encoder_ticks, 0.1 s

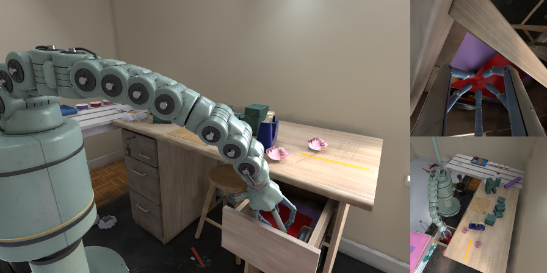R joints 74 31 -6 5 19 15 -53, 417 -617 25, 38 -20 -90, 85 -30 43, 35, tips 0 -25 191, 24 -8 191, 13 18 190, -13 18 190, -22 -7 190. Torso joints 25. Camera -151 -786 523, 74 58 -34, 62 -78 0
2894,2406,1977,2109,2263,2216,1444,35,0,-25,191,24,-8,191,13,18,190,-13,18,190,-22,-7,190,25

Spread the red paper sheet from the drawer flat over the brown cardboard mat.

2885,2405,1981,2109,2251,2219,1453,31,0,-22,192,21,-7,192,12,17,191,-12,17,192,-20,-6,191,25
